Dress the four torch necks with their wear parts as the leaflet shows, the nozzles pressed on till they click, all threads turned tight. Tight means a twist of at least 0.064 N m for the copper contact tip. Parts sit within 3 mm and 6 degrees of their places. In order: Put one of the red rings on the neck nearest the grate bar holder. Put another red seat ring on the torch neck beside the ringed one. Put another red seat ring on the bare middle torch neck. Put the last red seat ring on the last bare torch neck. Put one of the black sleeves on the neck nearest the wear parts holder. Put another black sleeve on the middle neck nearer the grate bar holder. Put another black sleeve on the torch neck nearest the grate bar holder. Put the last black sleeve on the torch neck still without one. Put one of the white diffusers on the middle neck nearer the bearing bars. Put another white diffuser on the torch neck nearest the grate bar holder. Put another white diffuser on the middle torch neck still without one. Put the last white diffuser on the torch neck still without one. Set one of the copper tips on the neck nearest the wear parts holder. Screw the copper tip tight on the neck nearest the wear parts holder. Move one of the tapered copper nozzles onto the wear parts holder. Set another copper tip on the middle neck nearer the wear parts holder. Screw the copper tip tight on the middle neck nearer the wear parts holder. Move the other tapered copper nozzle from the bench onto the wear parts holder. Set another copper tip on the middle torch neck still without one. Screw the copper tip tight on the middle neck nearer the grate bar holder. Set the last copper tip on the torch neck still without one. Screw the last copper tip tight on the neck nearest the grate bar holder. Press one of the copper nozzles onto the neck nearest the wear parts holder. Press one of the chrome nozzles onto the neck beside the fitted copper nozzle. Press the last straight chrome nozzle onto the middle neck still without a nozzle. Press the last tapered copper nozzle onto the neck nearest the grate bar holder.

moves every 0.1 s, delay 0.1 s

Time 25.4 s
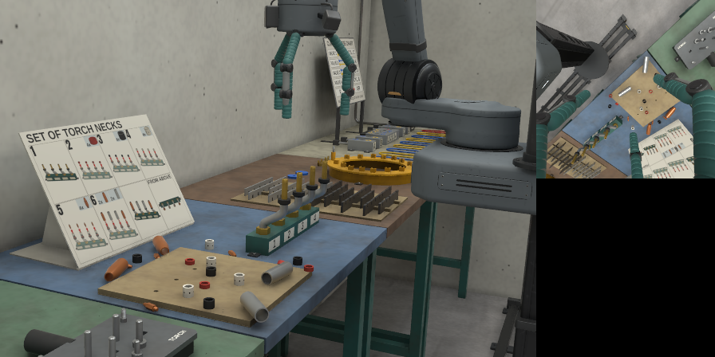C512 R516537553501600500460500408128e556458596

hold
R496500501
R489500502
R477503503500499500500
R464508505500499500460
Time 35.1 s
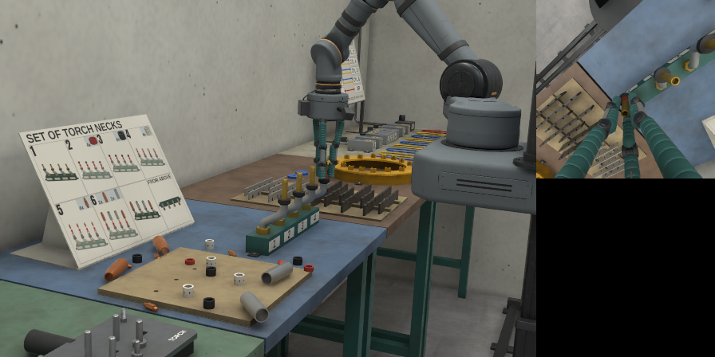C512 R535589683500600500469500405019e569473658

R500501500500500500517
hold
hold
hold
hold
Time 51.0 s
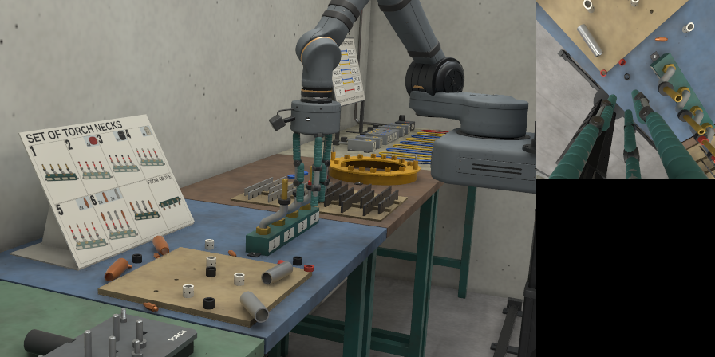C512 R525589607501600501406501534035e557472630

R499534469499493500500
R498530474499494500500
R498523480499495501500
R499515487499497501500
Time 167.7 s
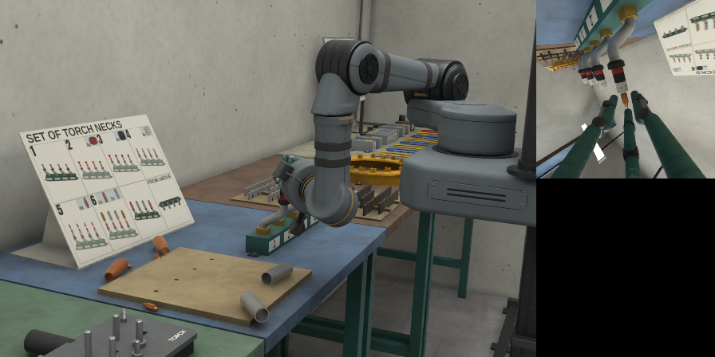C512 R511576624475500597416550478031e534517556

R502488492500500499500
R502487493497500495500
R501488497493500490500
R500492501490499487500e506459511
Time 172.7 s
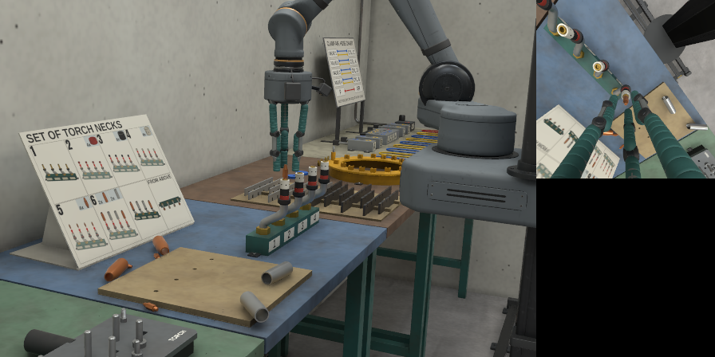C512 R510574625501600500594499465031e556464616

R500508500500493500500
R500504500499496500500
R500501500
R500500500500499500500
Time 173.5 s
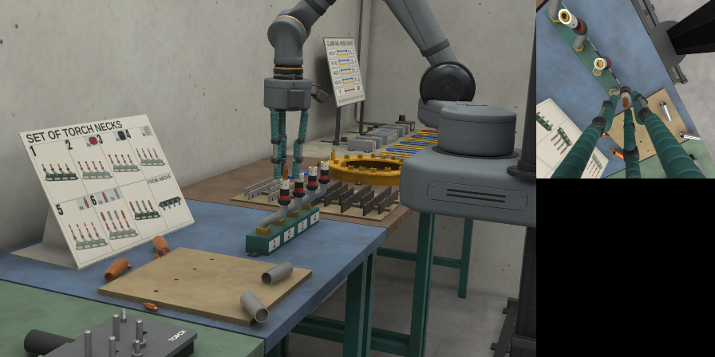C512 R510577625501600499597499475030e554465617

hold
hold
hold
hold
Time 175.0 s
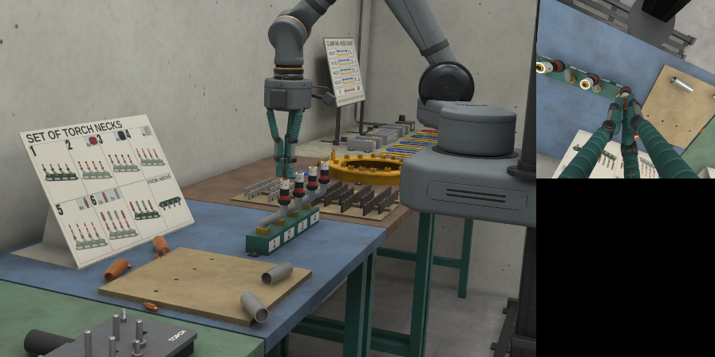C512 R510577625501600500558499419009e554465616

R500500500500550500500
R500500500500550500500
R500500500500550500500
R500500500500550500500
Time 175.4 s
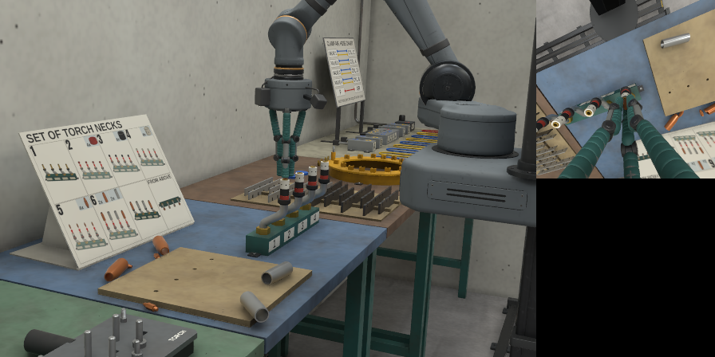C512 R510577625501600499487499401009e554465617

R500500500501549500500
R500500500501549500500e501502500
R500500500500550500500
R500500500500550500500
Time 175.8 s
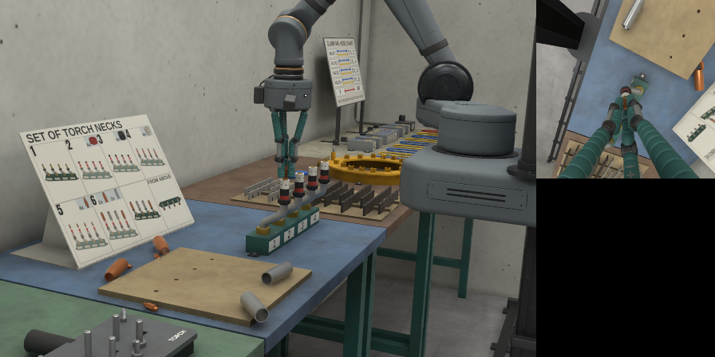C512 R510577625501600500422501437009e554465616

R500500500501550500500
R500500500501550500500
R500500500500550500500
R500500500500550500500
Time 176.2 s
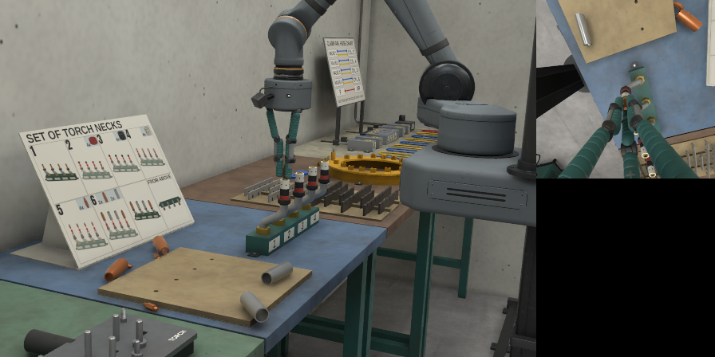C512 R510577625501600500400501508009e554464616

R500500500501550500500
R500500500501550500500
R500501500500550500500
R500501500500550500500e501502501
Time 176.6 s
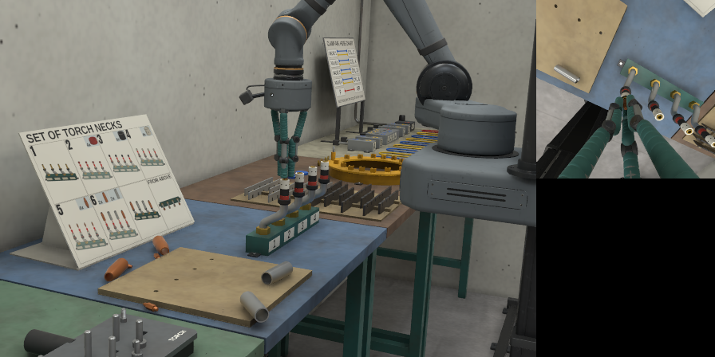C512 R510577625501600500433501574009e553464616

R500501500500550500500
R500501500500546500500
R500501500500529499500
hold
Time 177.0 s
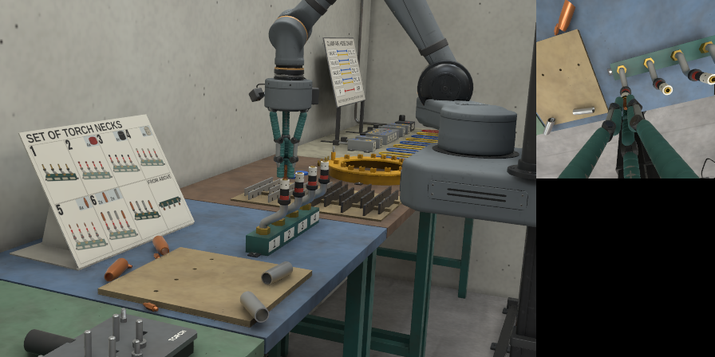C512 R510577625500600499500501600009e553464616

hold
hold
R500500500500500500510
R500500500500500500508
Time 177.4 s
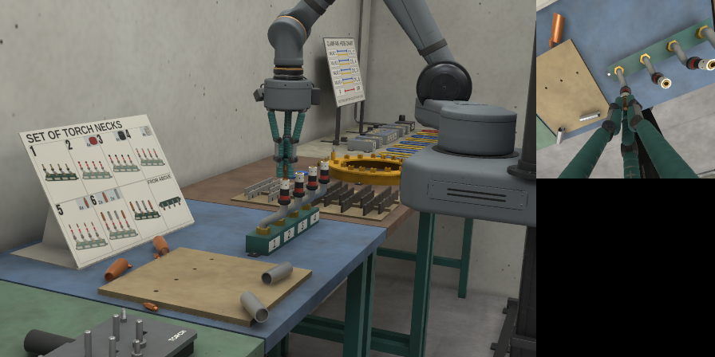C512 R510577625501600499509501600009e553464616

hold
hold
R500500500500488500500
R500500500500466500500
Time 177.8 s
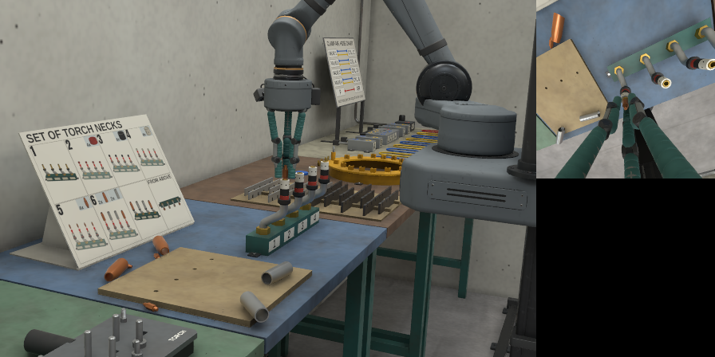C512 R510577625501600499507501600017e553464616

R500500500500452500500
R500500500500448500500
R500500500500447500500
R500500500499447500500
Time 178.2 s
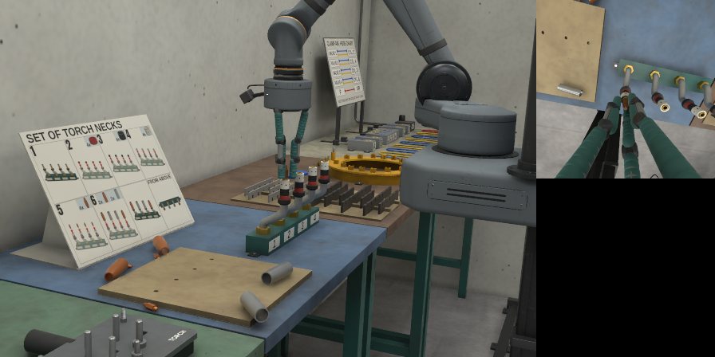C512 R510577625501600500440501580017e553464616

R500500500499447500500
R500500501500447500500
R500500500500447500500
R500500500499447500500
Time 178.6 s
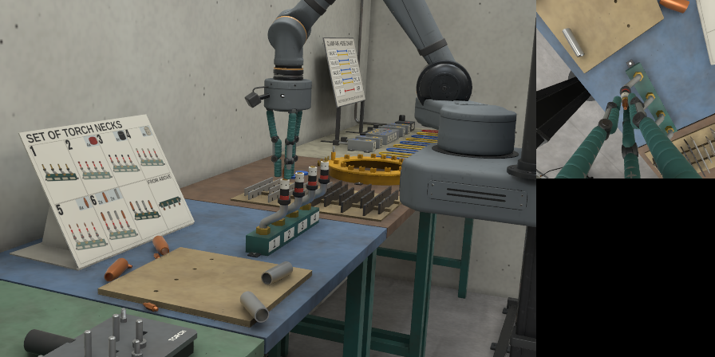C512 R510577625501600500401501512017e553464616

R500500500499447500500
R500500500500447500500e503503501
R500500500500447500500
R500500500499447500500
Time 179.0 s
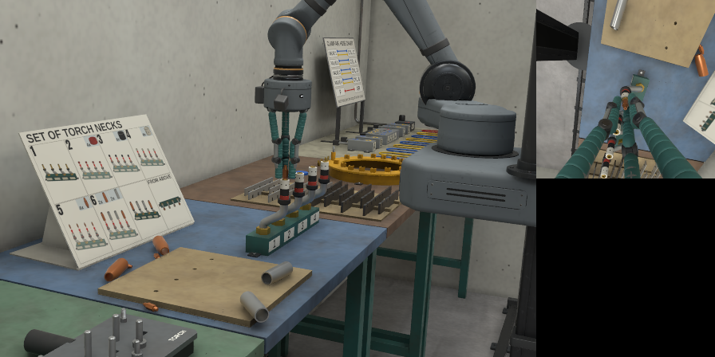C512 R510577625501600500422501437017e554465616

R500500500499447500500
R499501500499447500500
R500500500500447500500
R501500500500447500500
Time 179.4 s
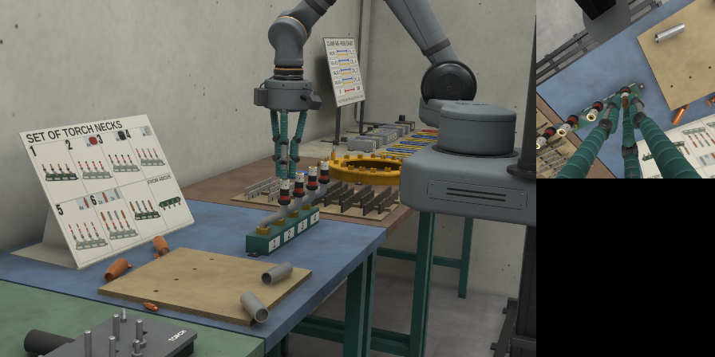C512 R510577625501600499492499400017e554465617

R500500500500447500500
R500500500500447500500
R500500500500447500500
R500500500500447500500
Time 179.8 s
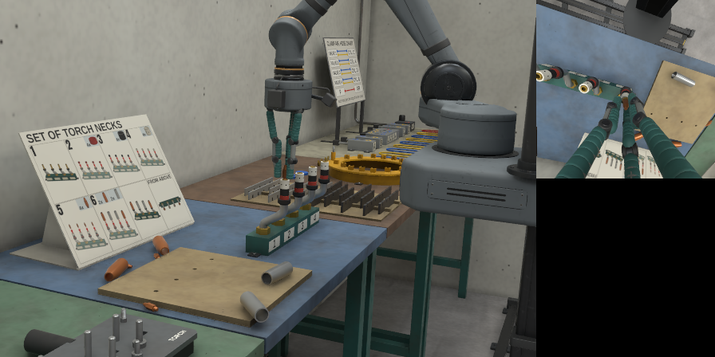C512 R510577625500600499566499425017e554465617

R500500500500447499500
R500500500500447499500
R499500500499447500500e502502501
R500500500499448500500
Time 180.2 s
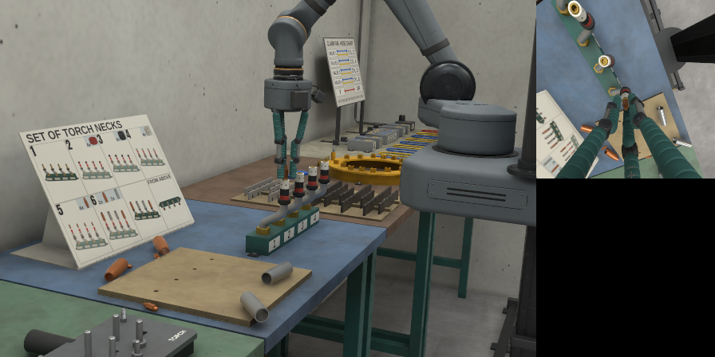C512 R510577625501600499600499496017e554465617

R501500500500459500500
R500500500500480500500
hold
hold
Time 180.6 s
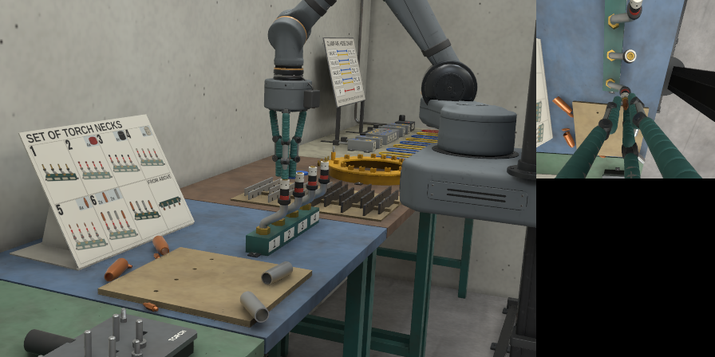C512 R510577625501600499591499542017e554465617

R500500500500500500483
hold
hold
hold
hold
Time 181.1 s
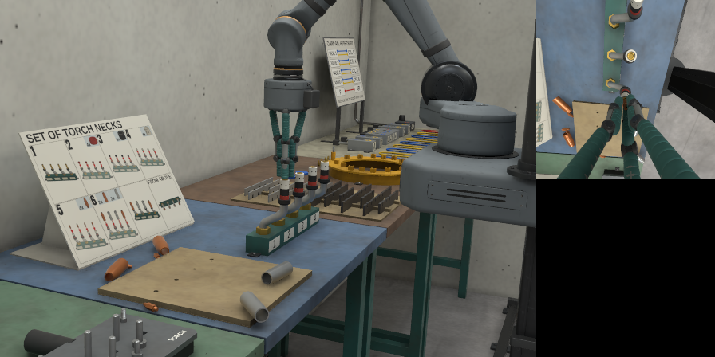C512 R510577625501600499590499543010e554465617

hold
R500500500500504500500
R500500500500523500500
R500500500500543500500
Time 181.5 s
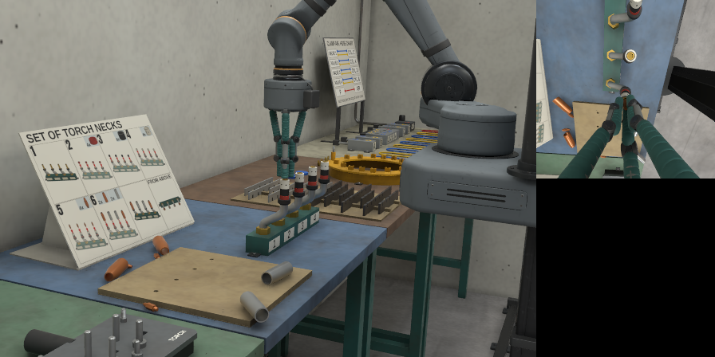C512 R510577625501600499592499540009e554465617

R500500500501551500500
R500500500501552500500
R500500500500553500500
R500500500500553500500e502502501
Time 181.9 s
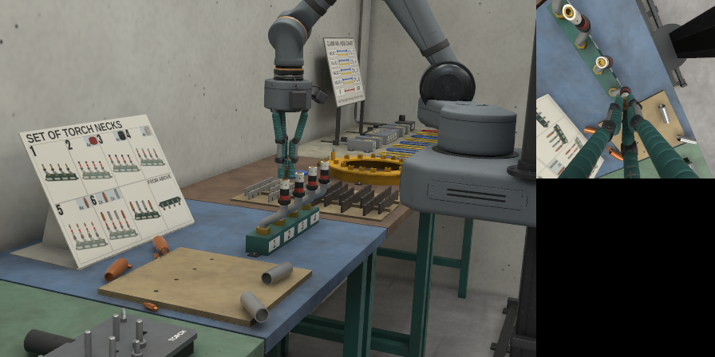C512 R510577625501600500596499471009e554465616

R500500500500553500500
R500500500500553500500
R500500500500553500500
R500500500500553500500
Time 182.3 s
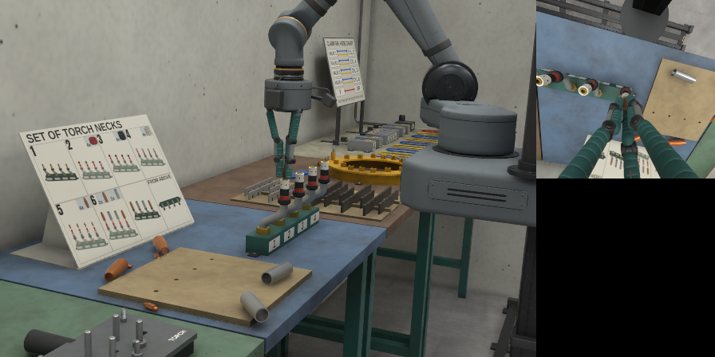C512 R510577625501600499545499411009e554465617

R500500500500553500500
R500500500500552500500
R500500500501553500500
R500500500501553500500
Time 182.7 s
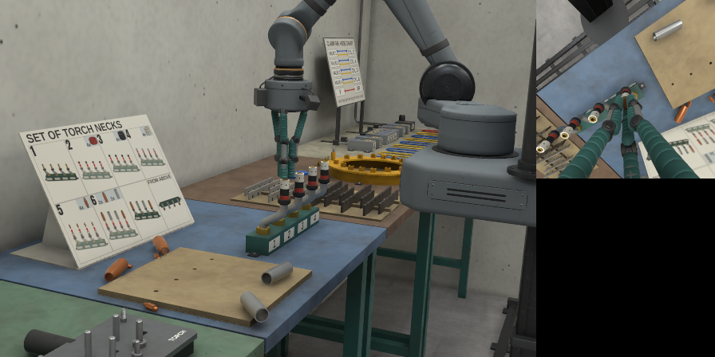C512 R510577625501600499467499405009e554465617

R500500500500553500500e501502501
R500500500500553500500
R500500500501553500500
R500500500501553500500
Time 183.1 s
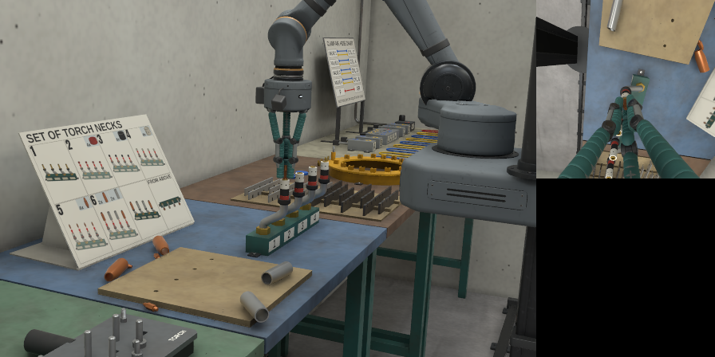C512 R510578625501600499409500459009e554465617

R500500500500553500500
R500500500500552500500
R500500500501553500500
R500500500501553500500
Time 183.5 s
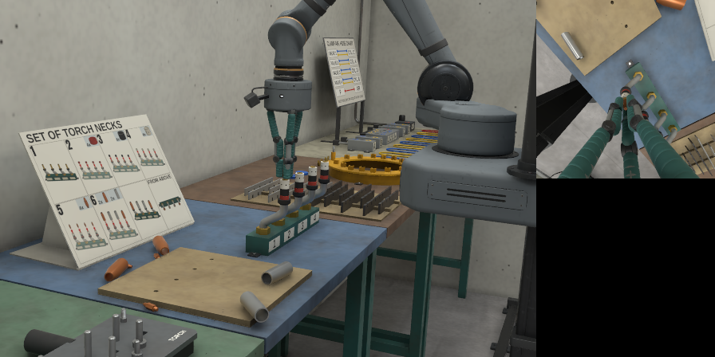C512 R510578625501600499407501536009e553464616

R500500500500553500500e501502501
R500500500500553500500
R500500500501553500500
R500500500501549499500
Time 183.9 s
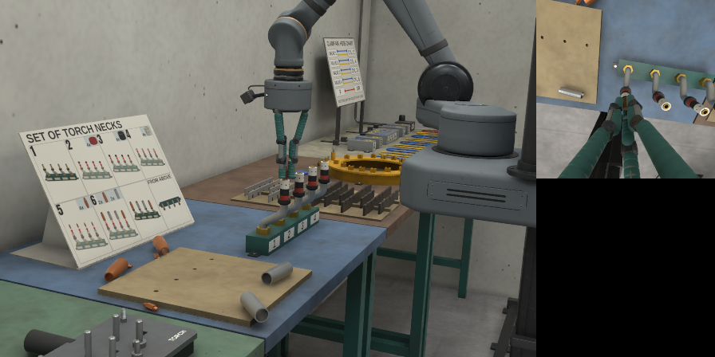C512 R510578625500600499462501592009e553465616

R500500500500530499500
R500500500500511500500
hold
hold
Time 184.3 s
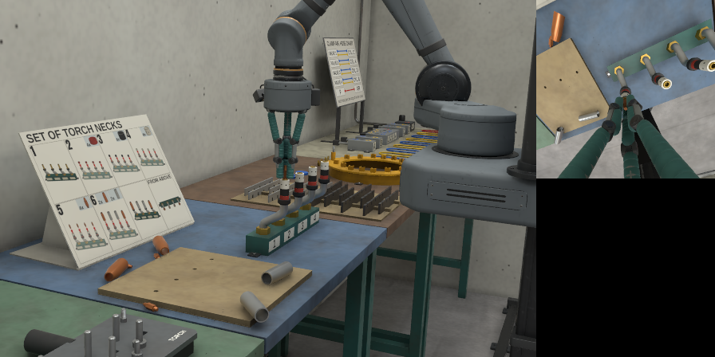C512 R510578625501600499509500600009e553464616

R500500500500500500510
R500500500500500500508
hold
hold
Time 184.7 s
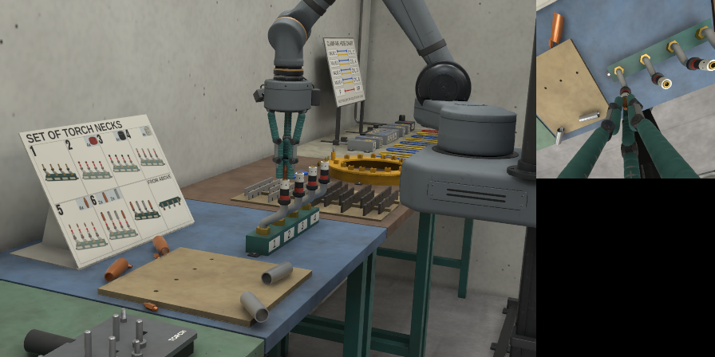C512 R510578625501600500509500600014e553464616

R500500500500496500500
R500500500500477500500
R500500500500457500500
R500500500499449500500
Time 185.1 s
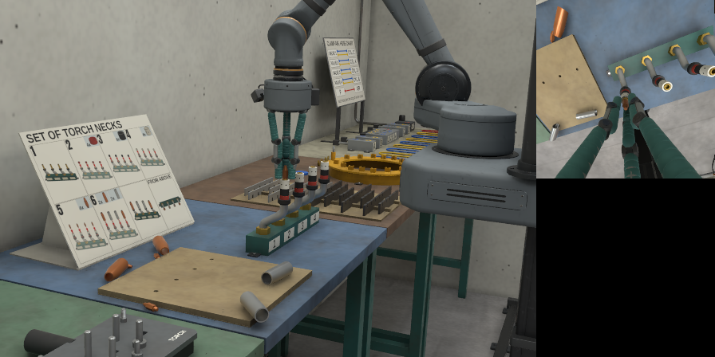C512 R510578625501600500494500600017e553464616

R500500500499447500500
R500500500500447500500
R500500500500447500500
R500500500500447500500
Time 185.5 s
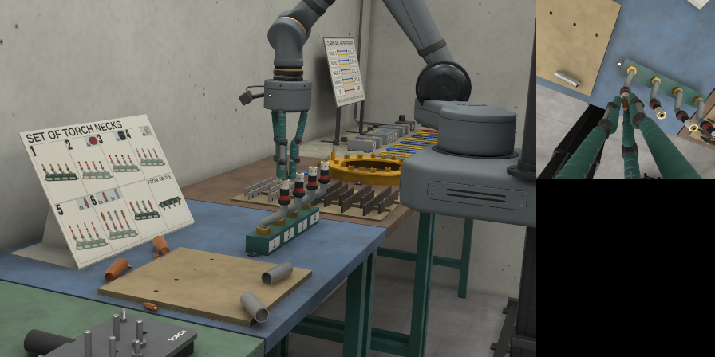C512 R510578625501600500425501566017e553464616

R500500500499447500500
R500500500499447500500
R500500501500447500500
R500500500500447500500e503503501
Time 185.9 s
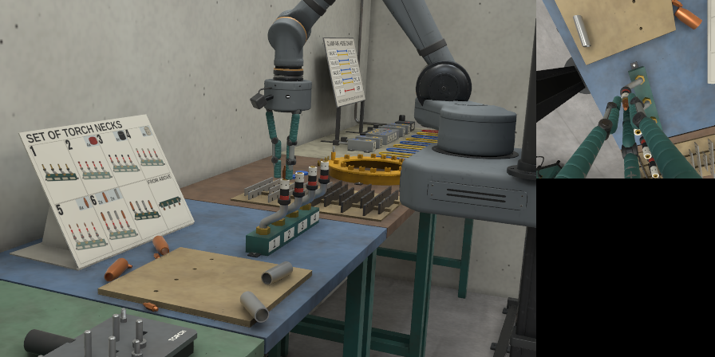C512 R510578625501600499400501491017e553464616

R500500500499447500500
R501500500499447500500
R500500500500447500500
R499500500500447500500
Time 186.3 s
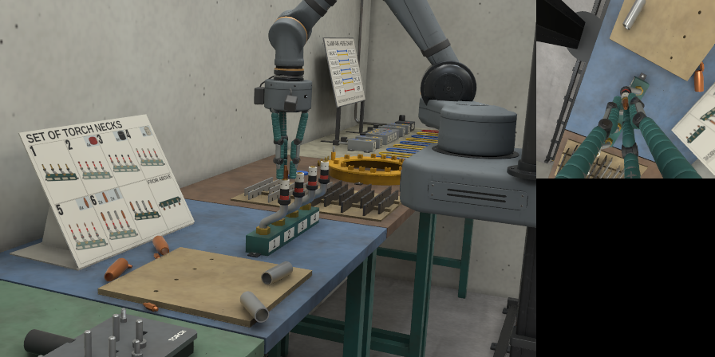C512 R510578625501600499437500422017e554465617

R499500500499447500500
R500500500499447500500
R500500500500447500500
R500500500500447500500
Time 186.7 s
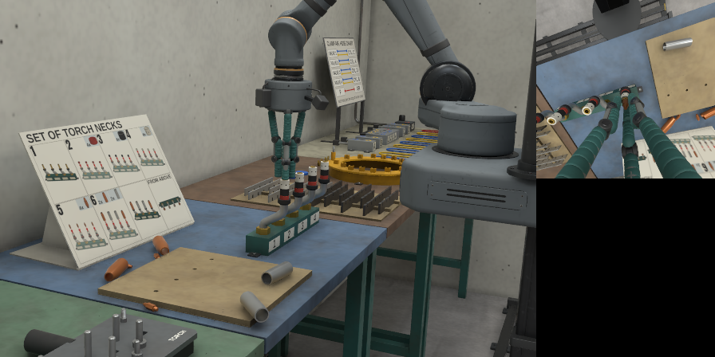C512 R510578625500600499513499401017e554465617

R500500500500447500500
R500500500500448500500
R500500500500448500500
R500500500500447500500
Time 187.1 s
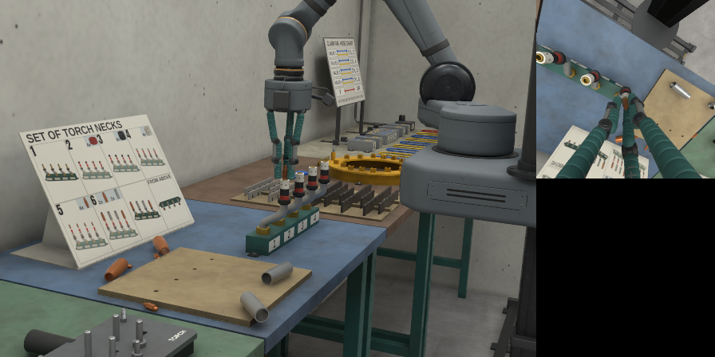C512 R510578625500600499580499440017e554465617

R500500500500446500500
R500500500500447500500
R500500500500451500500
R500500500500469500500
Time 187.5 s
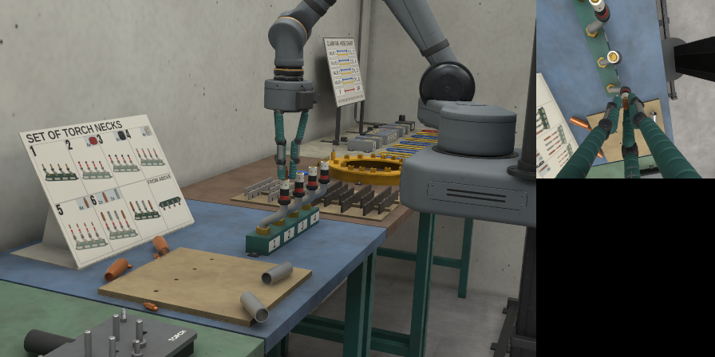C512 R510578625501600499599500516017e554465617

R500500500500489500500
hold
hold
R500500500500500500483
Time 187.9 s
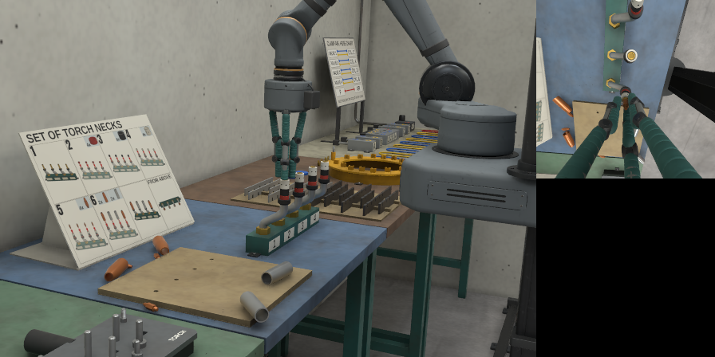C512 R510578625501600499590500543017e554465617

hold
hold
hold
hold
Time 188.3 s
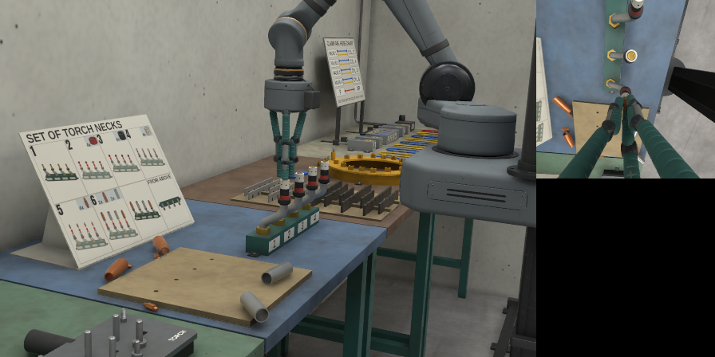C512 R510578625501600499590500543009e554465617

hold
R500500500500504500500
R500500500500523500500e501502501
R500500500500542500500
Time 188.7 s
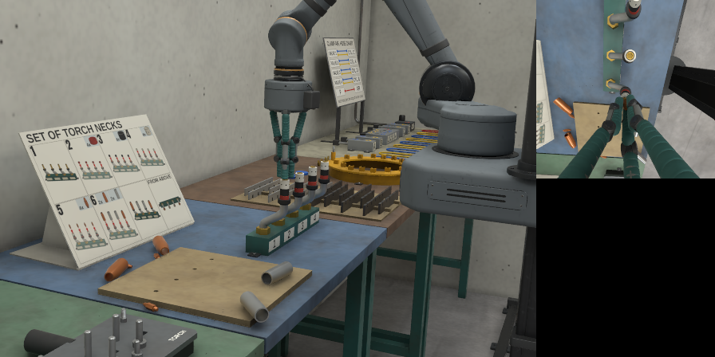C512 R510578625501600499593500537009e554465617

R500500500500551500500
R500500500500553499500
R500500500500553499500
R500500500500552500500
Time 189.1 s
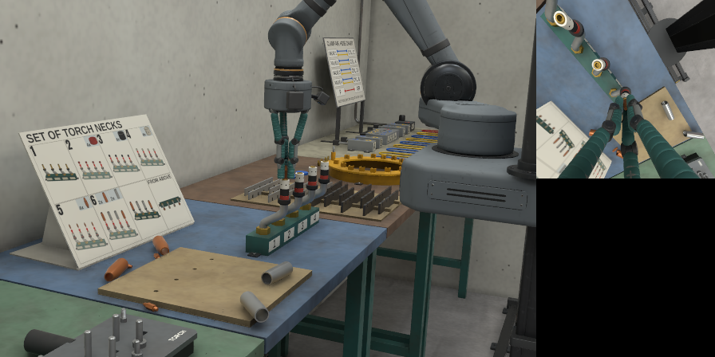C512 R510578625501600499592499461009e554465617

R500500500500552500500e502502501
R500500500500553500500
R500500500501553500500
R500500500500553500500
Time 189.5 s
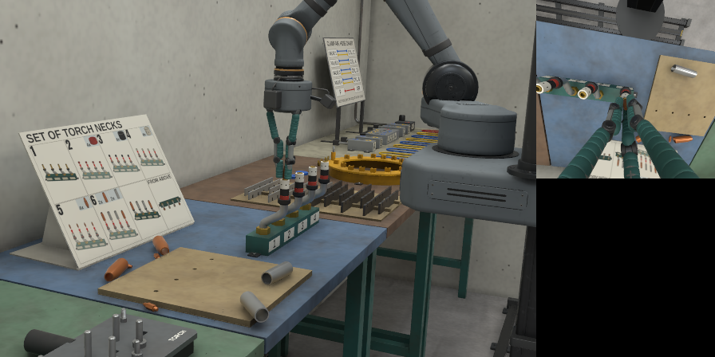C512 R510578625500600499537499407009e554465617

R500500500500553500500
R500500500500553500500
R500500500500553500500
R500500500501553500500
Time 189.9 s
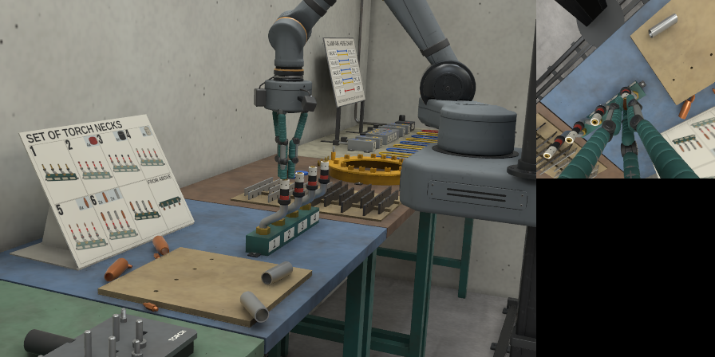C512 R510578625501600499459499409009e554465617

R500500500501553500500
R500500500500553500500e501502501
R500500500500553500500
R500500500500553500500
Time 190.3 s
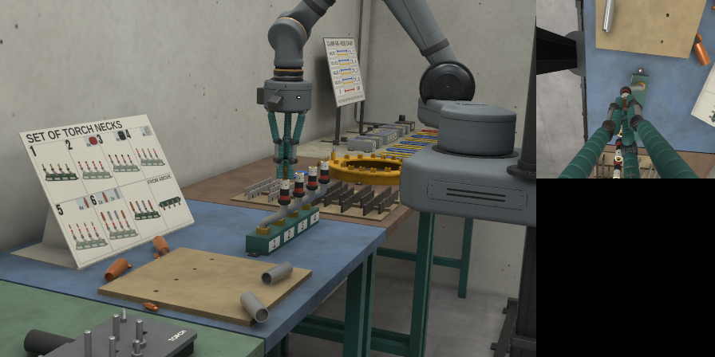C512 R510578625501600499406501467009e553465617

R500500500501553500500
R500500500501553500500
R500500500500553500500
R500500500500553500500
